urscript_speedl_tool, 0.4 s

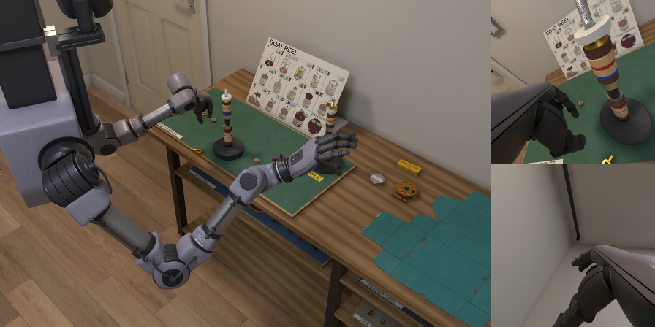R 233 874 1031, 98 18 0, 18 -98 -2, 96, tips 15 -12 123, 26 105 124, 5 106 125, -16 106 122, -40 102 103. L -174 1215 1665, 5 100 -4, -45 -2 -89, 17, tips 15 -23 124, 22 -67 125, 5 -43 74, -11 -40 65, -27 -37 59. Base. Camera 1369, -1 66 75, 100 1 0

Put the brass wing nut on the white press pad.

speedl(in_tool([0.000, 0.000, 0.000, 0.00, 0.00, 0.00]), a=5) # right
rq_move(0) # right
set_thumb([0.000, 0.000, 0.000]) # right
set_index([0.000, 0.000, 0.000]) # right
set_middle([0.000, 0.000, 0.000]) # right
set_ring([0.000, 0.000, 0.000]) # right
set_little([0.000, 0.000, 0.000]) # right
speedl(in_tool([-0.053, 0.088, 0.119, 0.08, 0.05, -0.70]), a=5) # left
rq_move(203) # left
set_thumb([0.000, 0.004, 0.002]) # left
set_index([0.000, -0.008, 0.002]) # left
set_middle([0.000, 0.000, 0.003]) # left
set_ring([0.000, 0.000, 0.000]) # left
set_little([0.000, 0.000, 0.000]) # left
set_base([0.000, 0.000, 0.000])
